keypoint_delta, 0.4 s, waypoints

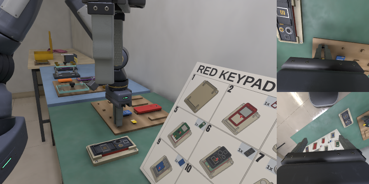R -37 49 274, 0 100 0, 0 0 100, 110. L -62 307 601, 0 100 0, -51 0 86, 9. Base. Camera 336, 1 31 95, 100 -3 0

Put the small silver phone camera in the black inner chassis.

R500500500 L507471478503500496498500504 B500500500
